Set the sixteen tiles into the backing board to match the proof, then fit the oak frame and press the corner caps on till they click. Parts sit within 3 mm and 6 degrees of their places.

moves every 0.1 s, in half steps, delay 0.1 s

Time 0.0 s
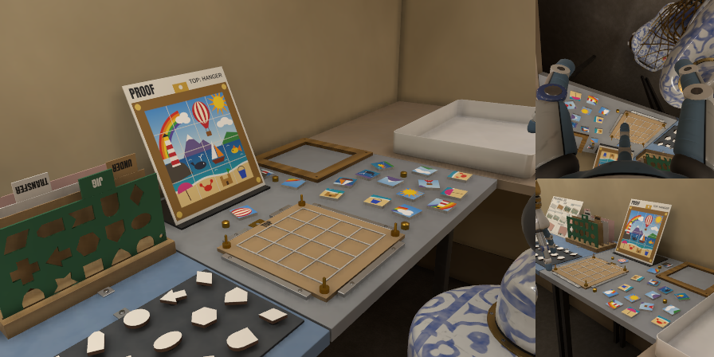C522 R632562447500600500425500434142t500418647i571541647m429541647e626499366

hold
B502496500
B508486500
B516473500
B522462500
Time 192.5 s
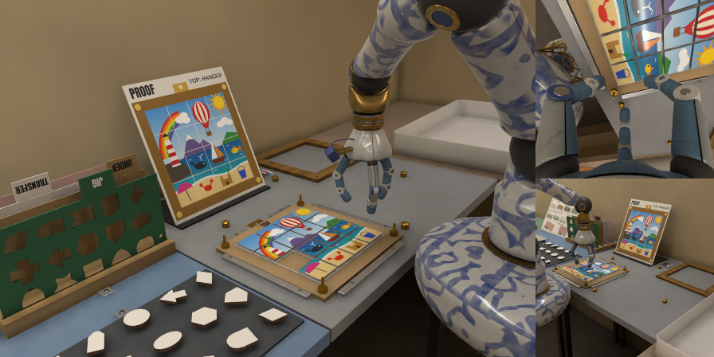C522 R542598467500600500496500600062t500461647i534520647m466520646e552501394

R502460501e499460502
R500462500e497460501
R500460500e497458501
R500466500e495460502
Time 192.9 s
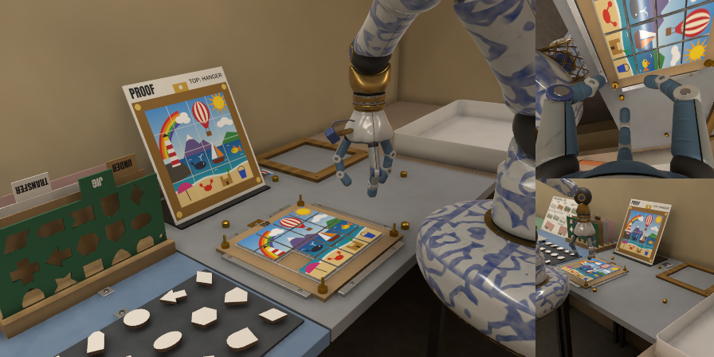C522 R542589467500600500496500600062t500461647i534520647m466520646e552492394

R500480500e494472504
hold
hold
hold
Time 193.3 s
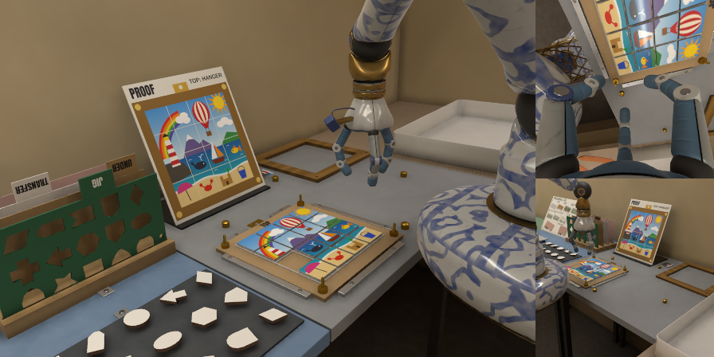C522 R542585467500600500496500600062t500461647i534520647m466520646e551486395

hold
hold
B502499500
B509496500
B518492500
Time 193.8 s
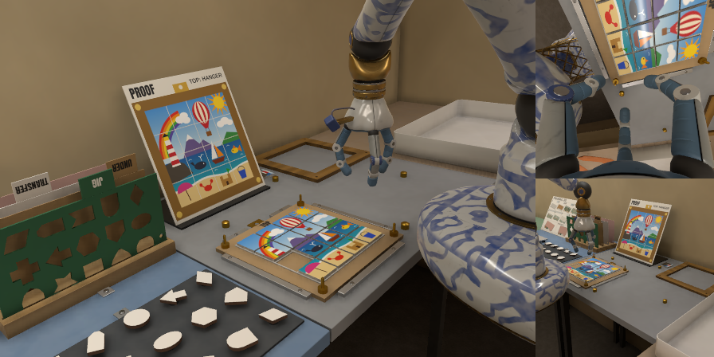C522 R542585467500600500496500600062t500461647i534520647m466520646e551486395

B527488500
B534485500
B538483500
B539482500
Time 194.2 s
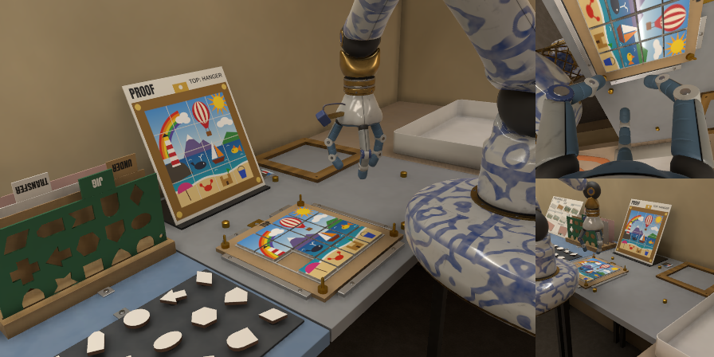C522 R538585478500600500496500600062t500461647i534520647m466520646e547486406

B538483500
B533485501
B526488501
B517493500
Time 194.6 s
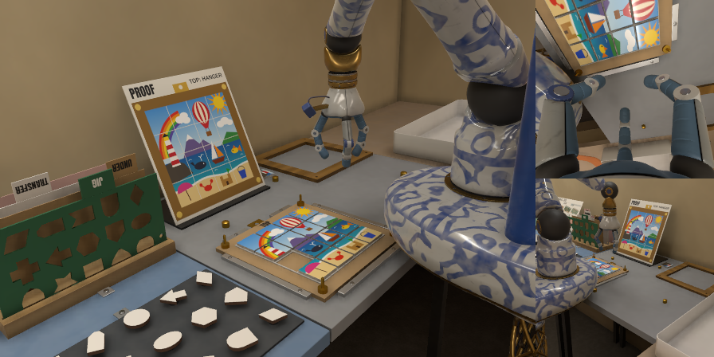C522 R533585495500600500496500600062t500461647i534520647m466520646e542486423

hold
hold
hold
hold
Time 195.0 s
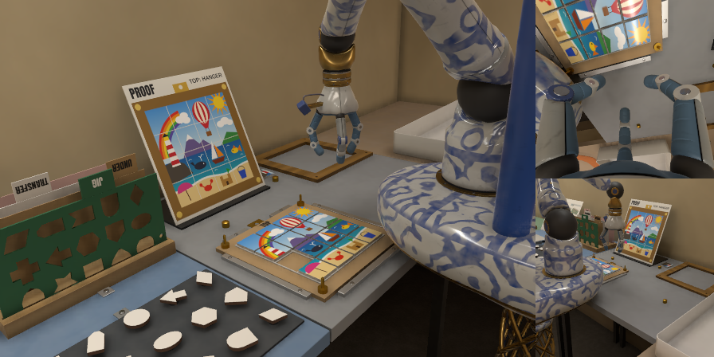C522 R531585499500600500496500600062t500461647i534520647m466520646e541486427

hold
hold
R494502515500510500500
R485506537500522500500
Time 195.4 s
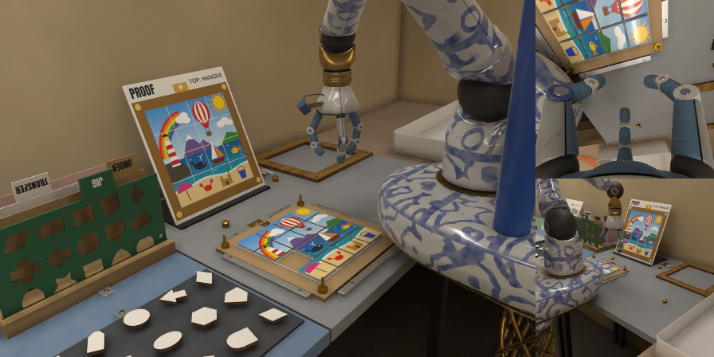C522 R531585500500600500496500600062t500461647i534520647m466520646e541486427

R474510565500544500500
R464514589500566500500
R458516599501582503500e424564575
R458518599501590503500e433570576
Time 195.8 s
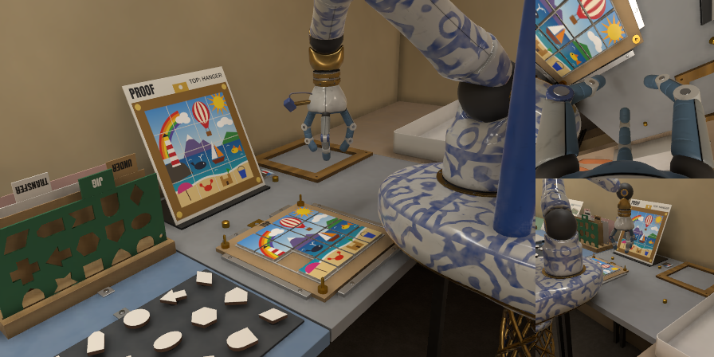C522 R526587512501600500527500596062t500461647i534520647m466520646e530492438

R457518595501592503500e446568575
R455520590501592503500e457566575
R451522590501592503500e466566575
R446524591501590503500e475564578
